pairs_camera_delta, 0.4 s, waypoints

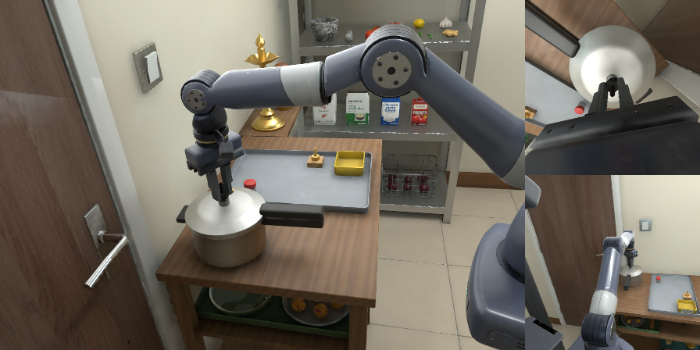R -87 35 902, 10 85 52, -74 41 -53, 21. Base. Camera 1486, -10 -85 -52

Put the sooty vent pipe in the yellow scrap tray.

position x=+0 y=+0 z=+0 rotation rx=-5.4 ry=-44.2 rz=-26.9 grip=-21 | base forward=+0 left=+0 turn_left=+0.0
